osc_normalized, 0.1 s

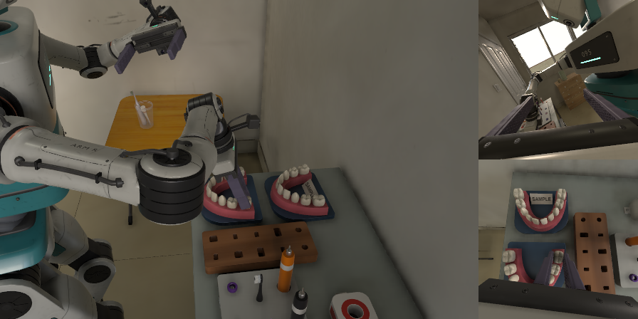R 506 -202 62, 31 -12 -94, -38 -93 0, 24. L 355 65 330, -44 -90 -7, -84 44 -31, 128. Base. Camera 223 -821 690, 32 73 -60, 92 -38 2

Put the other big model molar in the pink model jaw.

[0.001, -0.001, -0.022, 0.000, 0.000, 0.000, 1.00, 0.000, 0.000, 0.000, 0.000, 0.000, 0.000, -1.00, 0.000, 0.000, 0.000]
